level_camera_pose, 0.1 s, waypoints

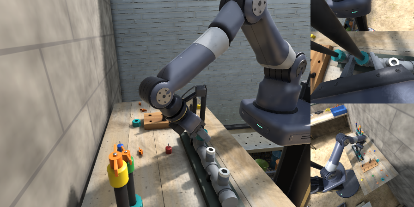R 131 307 466, 60 74 30, 45 0 -89, 49. Base. Camera 401, -1 39 92, 100 4 0
R533577367560574530545500411049 B500500500

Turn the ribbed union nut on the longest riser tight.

R533577366531575559589500454049 B501500500
